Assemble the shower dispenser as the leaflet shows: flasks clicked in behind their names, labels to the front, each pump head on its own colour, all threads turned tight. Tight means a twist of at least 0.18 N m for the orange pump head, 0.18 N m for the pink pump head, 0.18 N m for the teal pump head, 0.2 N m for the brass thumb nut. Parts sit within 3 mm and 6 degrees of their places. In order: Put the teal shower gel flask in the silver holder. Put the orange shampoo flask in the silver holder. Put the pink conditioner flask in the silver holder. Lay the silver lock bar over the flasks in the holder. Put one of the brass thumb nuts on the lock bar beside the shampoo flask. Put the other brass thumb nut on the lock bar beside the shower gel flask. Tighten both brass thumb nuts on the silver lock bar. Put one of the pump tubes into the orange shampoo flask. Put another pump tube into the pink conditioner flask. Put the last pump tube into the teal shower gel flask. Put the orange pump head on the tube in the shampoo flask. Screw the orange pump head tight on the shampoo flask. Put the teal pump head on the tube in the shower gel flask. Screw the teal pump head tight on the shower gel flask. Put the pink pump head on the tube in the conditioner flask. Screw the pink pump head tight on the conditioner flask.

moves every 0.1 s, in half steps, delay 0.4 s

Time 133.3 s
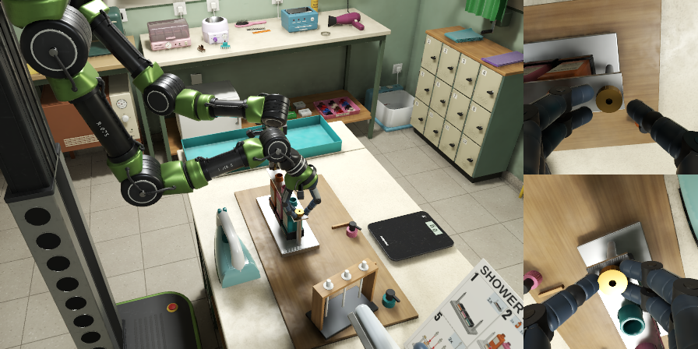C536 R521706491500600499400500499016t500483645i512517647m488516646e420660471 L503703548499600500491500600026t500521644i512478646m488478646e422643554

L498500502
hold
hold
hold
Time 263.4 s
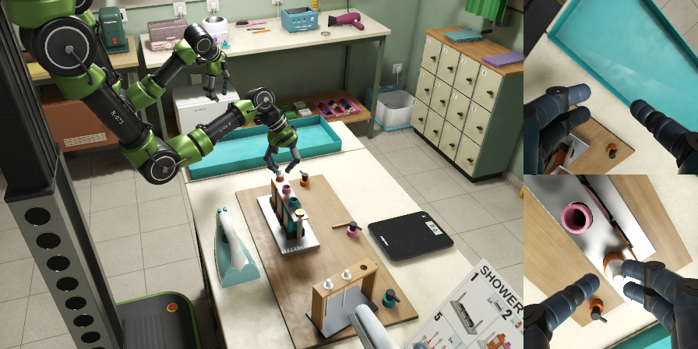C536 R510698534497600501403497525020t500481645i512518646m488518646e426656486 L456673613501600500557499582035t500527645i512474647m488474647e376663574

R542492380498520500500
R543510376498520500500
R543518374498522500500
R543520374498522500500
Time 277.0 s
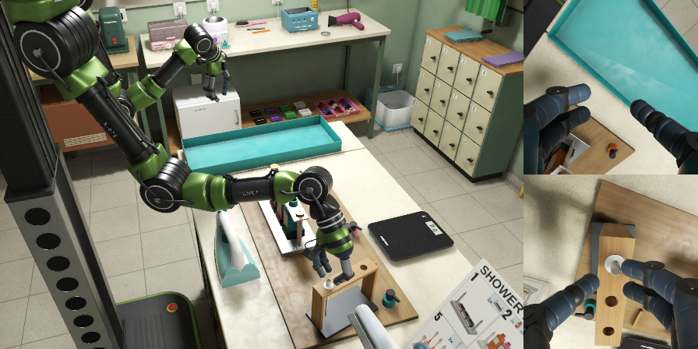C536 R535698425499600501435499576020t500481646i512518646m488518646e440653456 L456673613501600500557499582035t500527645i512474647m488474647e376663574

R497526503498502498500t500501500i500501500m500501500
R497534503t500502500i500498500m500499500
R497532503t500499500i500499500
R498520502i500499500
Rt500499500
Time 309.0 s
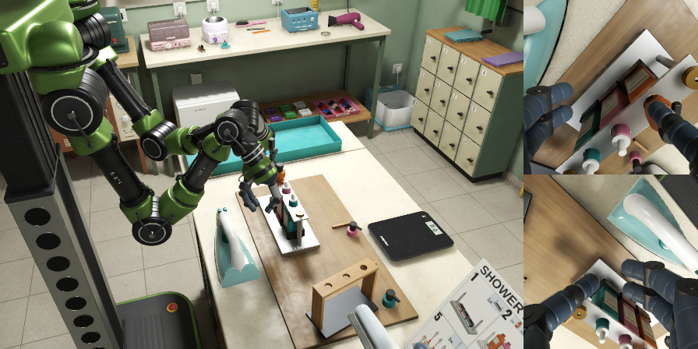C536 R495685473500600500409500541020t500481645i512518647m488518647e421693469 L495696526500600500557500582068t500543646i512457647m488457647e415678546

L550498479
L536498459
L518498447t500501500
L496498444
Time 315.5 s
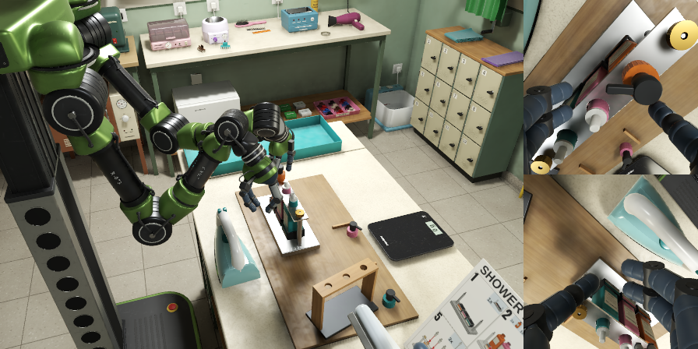C536 R495685473500600500409500541020t500481645i512518647m488518647e421693469 L509699527499600500557500582069t500544646i512457647m488457647e424671545

L498500502500462500500
hold
L498498502
hold
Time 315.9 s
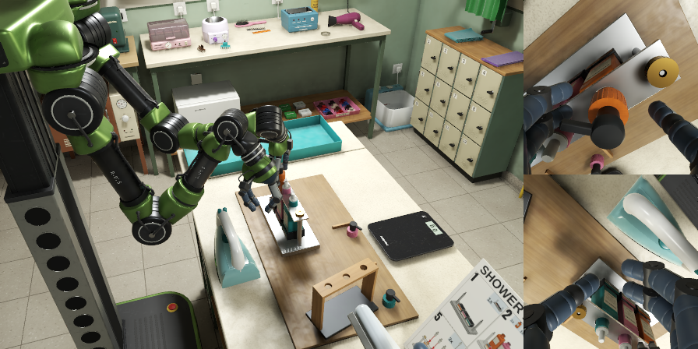C536 R494685473500600500409500541020t500481645i512518647m488518647e421693469 L508705535500600500535500593069t500544646i512457647m488457647e423674549

hold
Lt500495500i500505500m500505500
L500498500
Lt500495500m500505500
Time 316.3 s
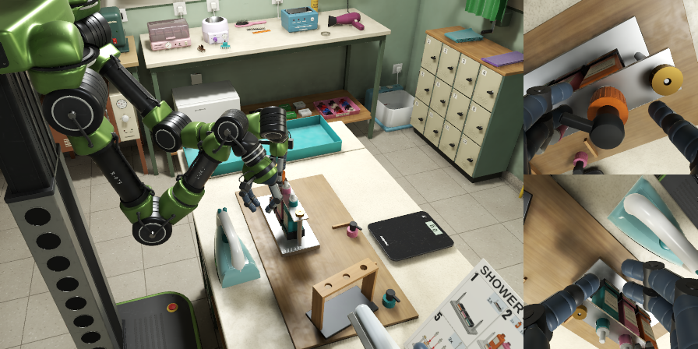C536 R495685473500600500409500541020t500481645i512518647m488518647e421693469 L508705535500600500525500597069t500544646i512457647m488457647e425672548

Lt500495500i500505500m500505500
Lt500495500i500505500m500505500
Lt500495500i500505500m500505500
Lt500495500i500506500m500505500
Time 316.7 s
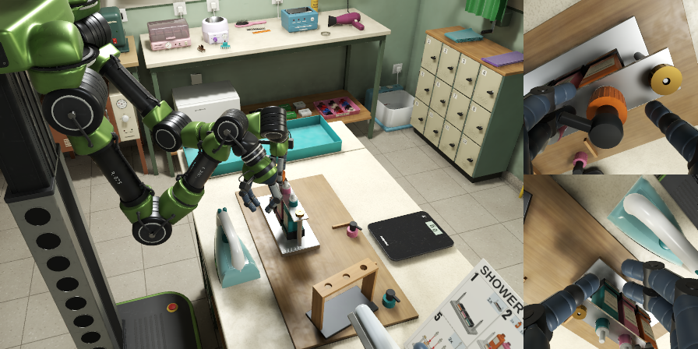C536 R495685473500600500409500541020t500481645i512518647m488518647e421693469 L508705535500600500525500597062t500540646i512461647m488461647e425672548

Lt500495500i500506500m500505500
Lt500495500i500506500m500505500
Lt500494500i500506500m500505500
Lt500494500i500507500m500505500
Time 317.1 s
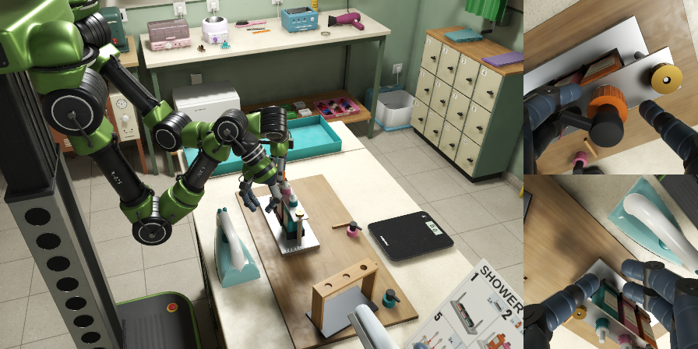C536 R495685473500600500409500541020t500481645i512518647m488518647e421693469 L508705535500600500525500597051t500535646i512466647m488466647e425671548

Lt500494500i500506500m500505500
Lt500494500i500506500m500505500
Lt500494500i500502499m500505500
Lt500494500m500505500
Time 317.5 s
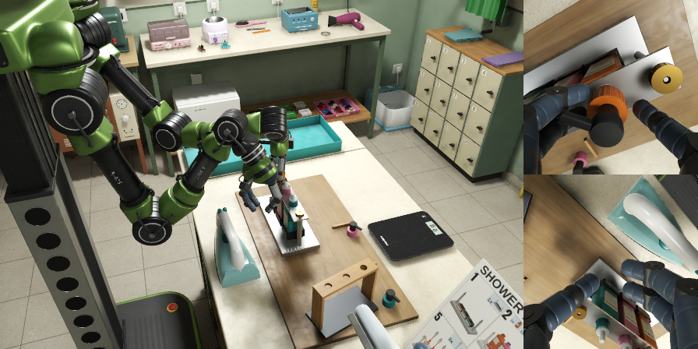C536 R495685473500600500409500541020t500481645i512518647m488518647e421693469 L508705535500600500525500597038t500528646i512473647m488472647e425671548

Lt500499500m500506500
Lt500493497i500508498m500505498
Lt500486494i500513496m500511496
Li500513496
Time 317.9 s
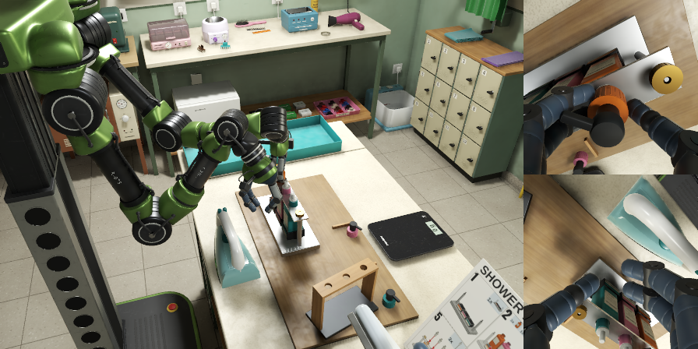C536 R495685473500600500409500541020t500481645i512518647m488518647e421693469 L508705535500600500525500597027t500521646i512477647m488477647e425671548

hold
Lt500487495i500512497
hold
L496500501500506500500
L498504502500516500500
L498508502500528500500
L498514502500532500500
L498516502500536500500t500485494i500513496m500512496
L498516502500536500500t500483494i500515496m500513496
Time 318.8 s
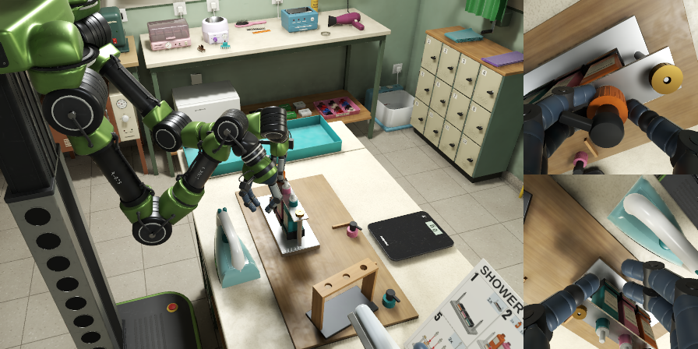C536 R495685473500600500409500541020t500481645i512518647m488518647e421693469 L508705535500600500526500597024t500520645i512478647m488478647e425672548

L498512502500536500500t500482493i500516495m500515495
L498512502500536500500
L496512501502536500500
L496512501502536500500
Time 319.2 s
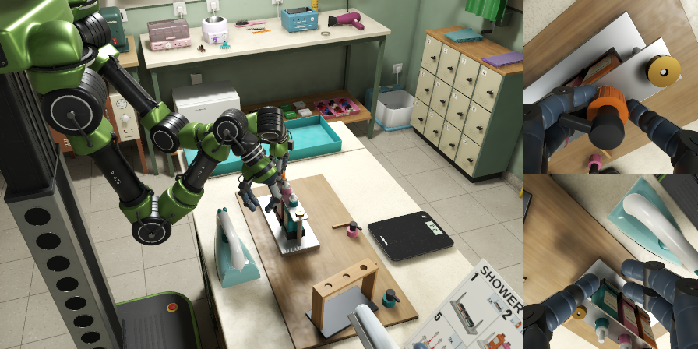C536 R494685473500600500409500541020t500481645i512518647m488518647e421693469 L508706535500600500542500591024t500520645i512479646m488479646e423673549

L495512503500536500500
L495512503500536500500
L497512503500536500500
L496512501500536500500
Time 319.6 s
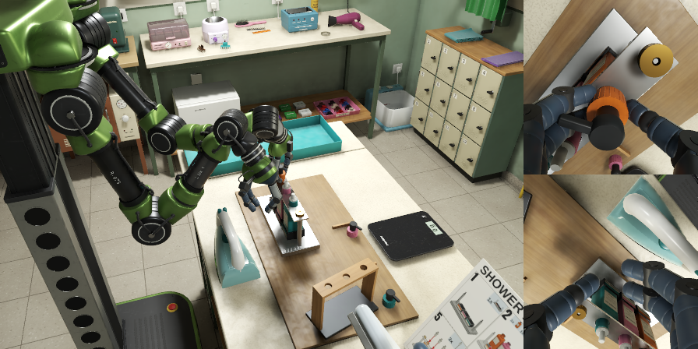C536 R494685473500600500409500541020t500481645i512518647m488518647e421693469 L509706535500600500560500580023t500520644i512479646m488479646e421676550

L496512501500536500500
L495512503502536500500
L497512503502534502500
L497512503500526502500
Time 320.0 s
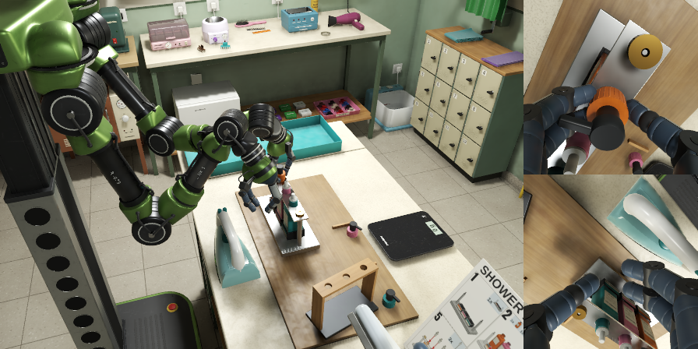C536 R494685473500600500409500541020t500481645i512518647m488518647e421693469 L509706535501600500575500566023t500520644i512479646m488479646e418678552

L495512503500520500500
L498500502500496500500
hold
L500500502
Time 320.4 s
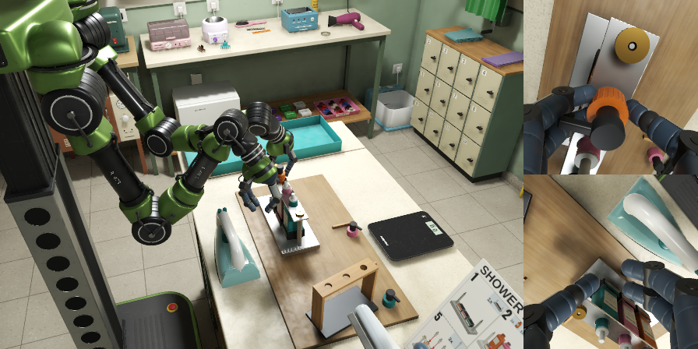C536 R494685473500600500409500541020t500481645i512518647m488518647e421693469 L509706535501600500587499550023t500520644i512479646m488479646e416679553

hold
hold
Lt500477490i500521493m500519494
Lt500471485i500526490m500524491
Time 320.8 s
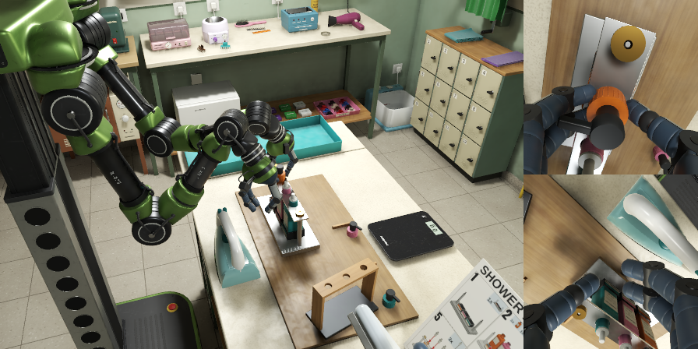C536 R495685473500600500409500541020t500481645i512518647m488518647e421693469 L509706535500600500588500548023t500520644i512478646m488479646e416680553

L498500502t500470485m500524490
L498498502
L498496502m500525490
hold
L498498502
L498500502
L498504502
L498506502
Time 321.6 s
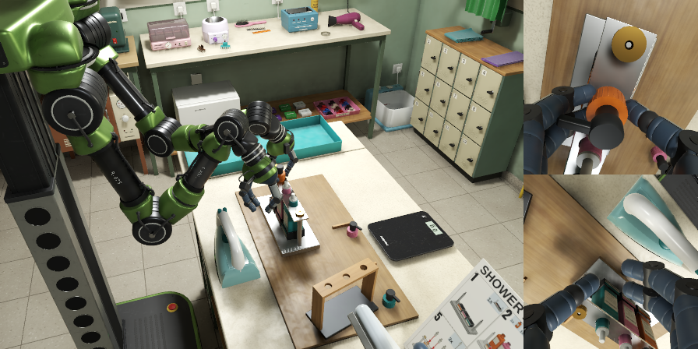C536 R495685473500600500409500541020t500481645i512518647m488518647e421693469 L509706535500600500587500549023t500519644i512479646m488479646e416679553

L498510502
L498512502
L498516502
L498518502
L498520502
hold
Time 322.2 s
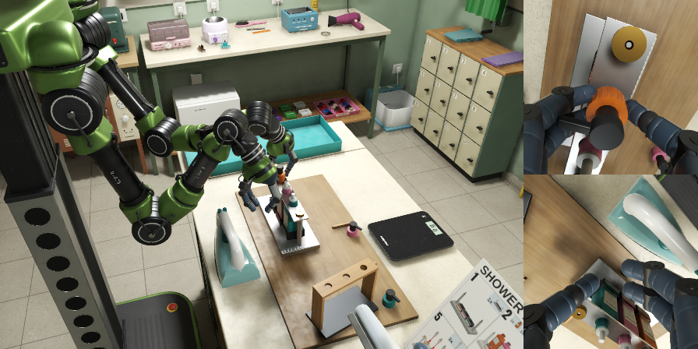C536 R494685473500600500409500541020t500481645i512518647m488518647e421693469 L509706535500600500587500548022t500519644i512479646m488479646e416679553

hold
L498506502
L498498502
L498496502
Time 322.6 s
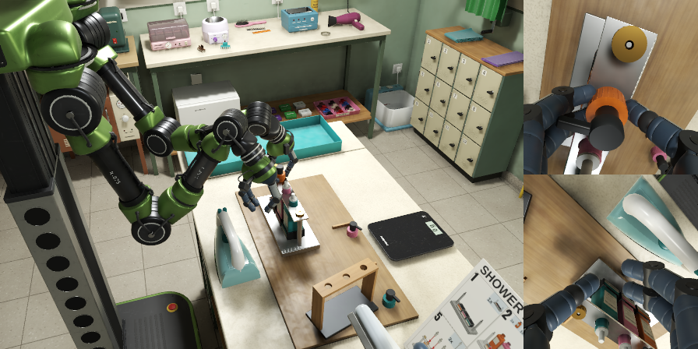C536 R494685473500600500409500541020t500481645i512518647m488518647e421693469 L509706535501600500587500549022t500519644i512479646m488479646e416679553

hold
hold
hold
hold
hold
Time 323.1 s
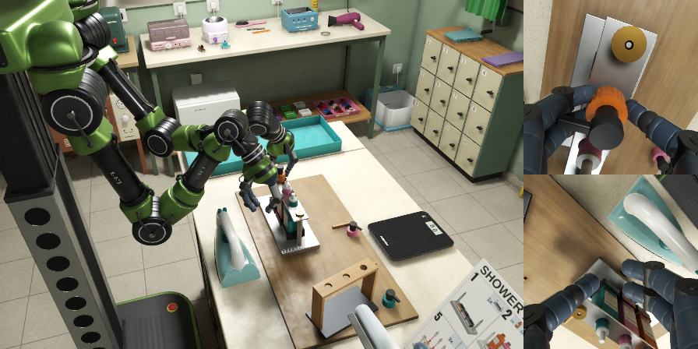C536 R495685473500600500409500541020t500481645i512518647m488518647e421693469 L509706535500600500587500549022t500519644i512479646m488479646e416679553

hold
L498496502
L496494501
L496492501500500498500
hold
L498496502
L498500502
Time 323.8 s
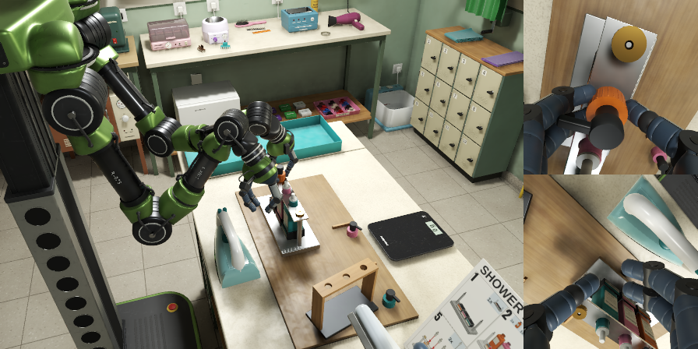C536 R495685473500600500409500541020t500481645i512518647m488518647e421693469 L509706535500600500587500549022t500519644i512479646m488479646e416680553

L498504502
L498508502
L498512502
L498514502
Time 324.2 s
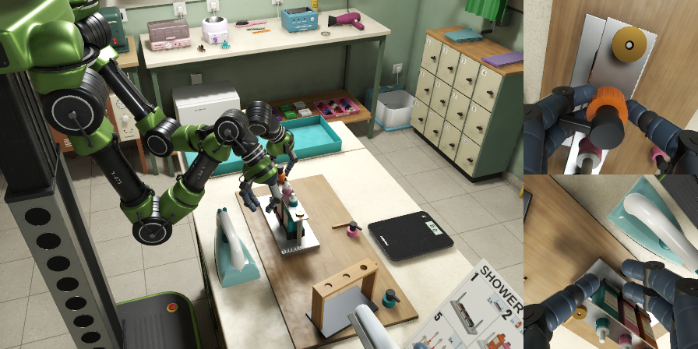C536 R495685473500600500409500541020t500481645i512518647m488518647e421693469 L509706535501600500587499549022t500519644i512479646m488479646e416680553

L498518502
L498522502
L498524502
hold
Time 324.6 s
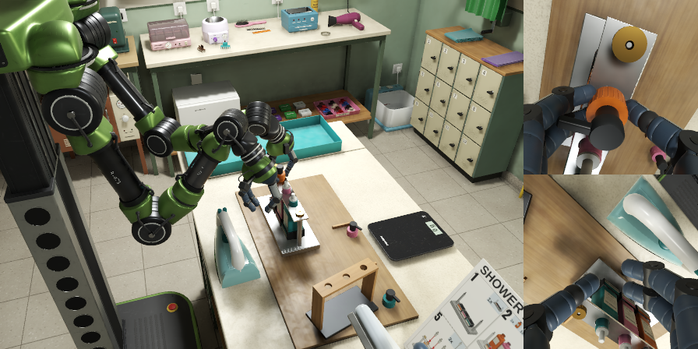C536 R494685473500600500409500541020t500481645i512518647m488518647e421693469 L509706535501600500587499549022t500519644i512479646m488479646e416680553

hold
L498514502
L498506502
L498500502
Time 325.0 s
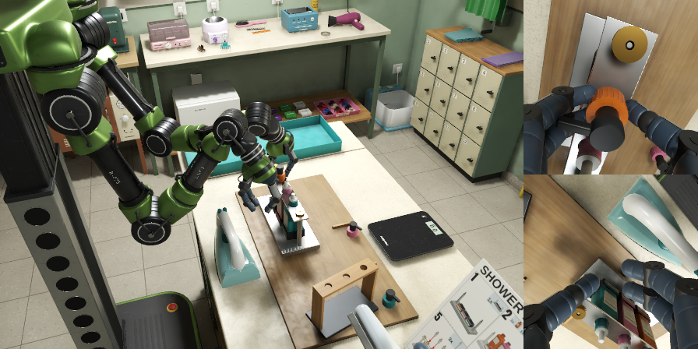C536 R494685473500600500409500541020t500481645i512518647m488518647e421693469 L509706535501600500587499549022t500519644i512479646m488479645e416680553

L496496501
L496494501
hold
hold
hold
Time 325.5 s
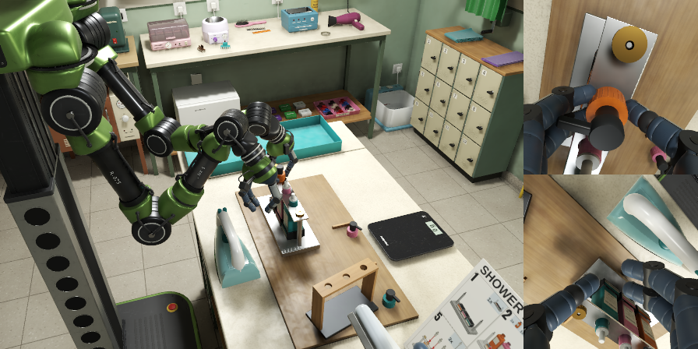C536 R495685473500600500409500541020t500481645i512518647m488518647e421693469 L509706535501600500587500549022t500519644i512479646m488479646e416680553

hold
hold
L498494500
hold
hold
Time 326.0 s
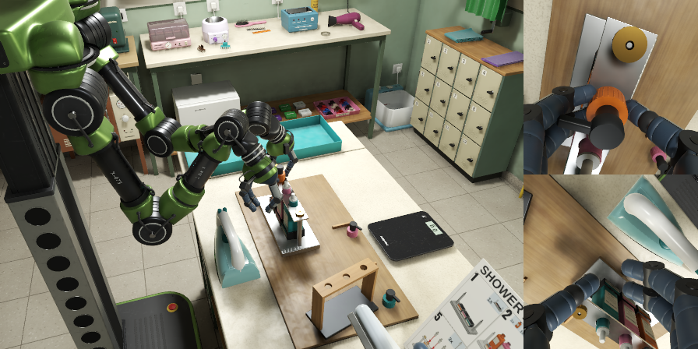C536 R495685473500600500409500541020t500481645i512518647m488518647e421693469 L509706535501600500587499549023t500519644i512479646m488479646e416680553

Rt500496500i500504500m500504500 Lt500477490i500520493m500518494
Rt500487500i500513500m500513500 Lt500492497i500507498m500506498
Rt500487500i500513500m500513500 Lt500501500i500499500m500499500
Rm500510500 Lt500502500i500498500m500498500
Rt500496500 Lt500503500i500497500m500497500
Lt500503500i500497500m500496500
Lt500513500i500488499m500488500
Lt500520501i500482500m500481501
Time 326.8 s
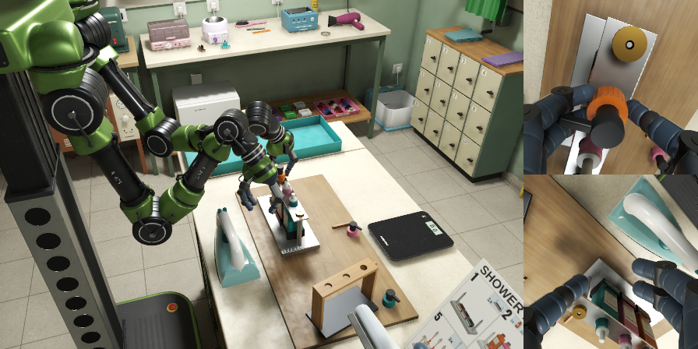C536 R495685473500600500409500541043t500469646i512529647m488529647e421693469 L509706535501600500587499549026t500521645i512477647m488478646e416680553

Lt500518501m500485500
Lm500491500
hold
hold
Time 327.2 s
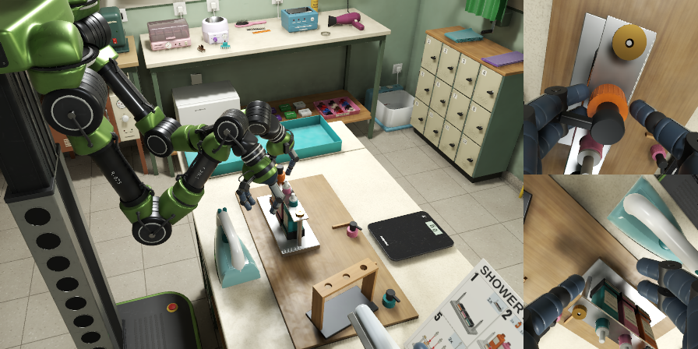C536 R495685473500600500409500541047t500467646i512532647m488532647e421693469 L509705535501600500587499549042t500529645i512469647m488470646e416680553

Lm500499500
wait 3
R500498500 L498494502
R520502492500504500500 L498472502
R547504482500508500500 L498444502
R577508470500514500500 L497410503
R599510461500520500500 L494388507
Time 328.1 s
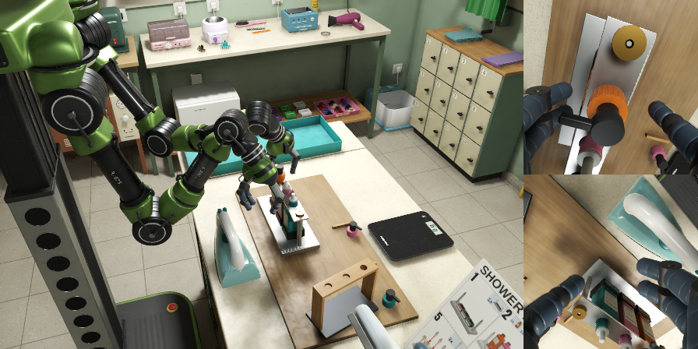C536 R495685473500600500409500541047t500467646i512532647m488532647e421693469 L509705535501600500587499549069t500544646i512457647m488457647e416680553

R613512454500522500500 L489376520500498500500
R617512453498522498500 L481378539500494500500
R620510452498522498500 L470398567500490500500
R619510454498522498500 L461422591500486502500
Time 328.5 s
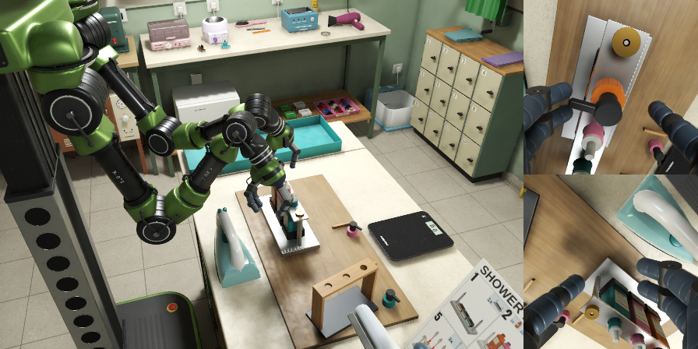C536 R501686470500600500411500545047t500467646i512532647m488532647e426692469 L509698535501600500587499549069t500544646i512457647m488457647e418678552

R619510454500522498500 L452454612500482502500
R619512454498522498500 L448476621500482502500
R619512454498522498500 L447490625500480502500
R619512454498522498500 L447496625502480500500
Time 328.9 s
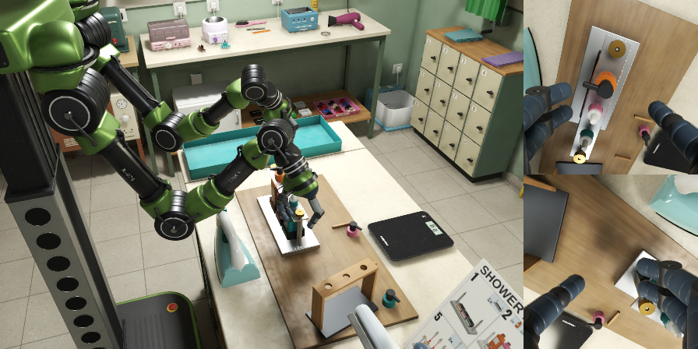C536 R521688462499600500417499556047t500467646i512532647m488532647e439686468 L507678540502600500586499551069t500544646i512457647m488457647e424674552

R619510454500522498500 L447498625502480500500
R617510453499522496500 L447500625502480500500
R617510453499522496500 L446500627500480502500
R613510456498522498500 L446500627500480502500
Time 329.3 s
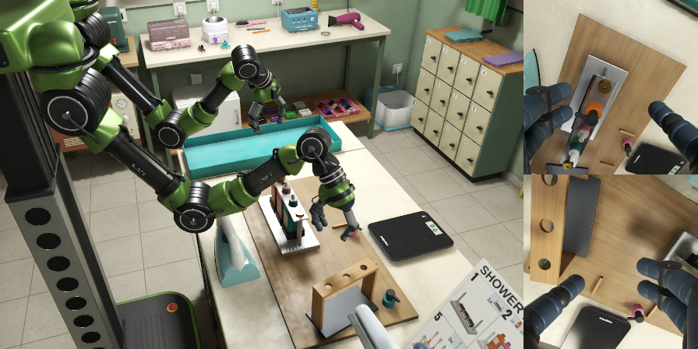C536 R542691454499600500425499566047t500467646i512532647m488532647e454677465 L499672560501600499580499560069t500544646i512457647m488457647e423676560

R597508461498520498500 L446498627500480500500
R575504470498514498500 L447498625502480500500
R543502483 L447498625502480500500
R518498494 L448498619500482500500
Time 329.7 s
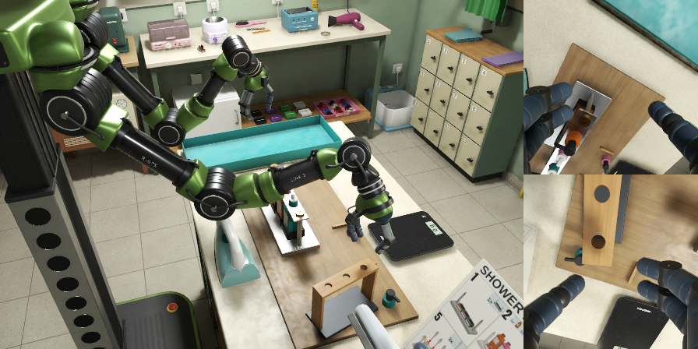C536 R563693446499600500434499575047t500467646i512532647m488532647e469664462 L490672581501600500573499569069t500544646i512457647m488457647e419680570

R502498498500502498500 L454498604500484500500
L463498582500488500500
L476500550502492500500
R498498502 L488500524
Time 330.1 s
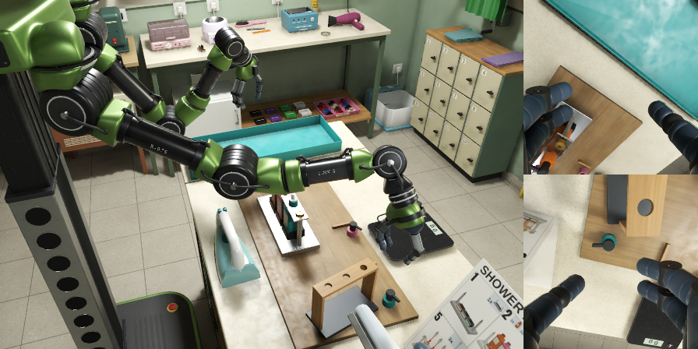C536 R577695440499600500441499581047t500467646i512532647m488532647e481646460 L482672602501600500564500577069t500544646i512457647m488457647e415682579

hold
hold
hold
hold
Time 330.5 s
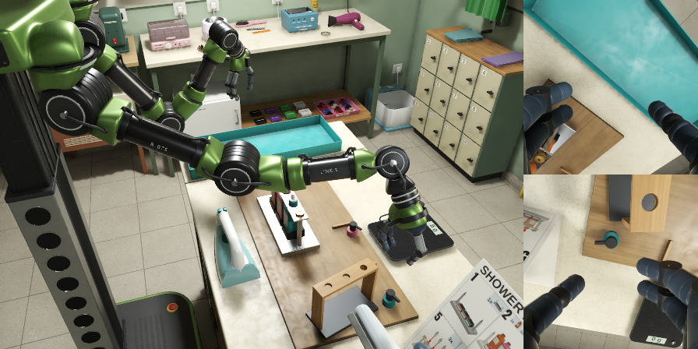C536 R578695440500600500442500582047t500467646i512532647m488532647e481645459 L476672617501600500558500581069t500544646i512457647m488457647e413682586

hold
hold
R494496501 L498502502
hold
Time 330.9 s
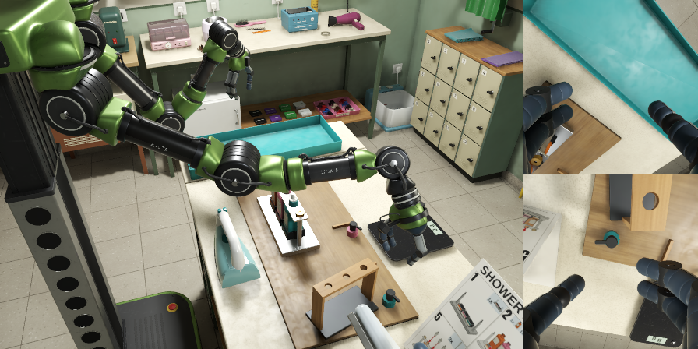C536 R578695440500600500442500582047t500467646i512532647m488532647e481645459 L476672618501600500557499582069t500544646i512457647m488457647e412682586

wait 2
R496498501 L498500500
R496504501e502504502 L498506500e504506501
R496518501e502518502 L498520500e504518501
R496534501e502534502 L498536502e504534501
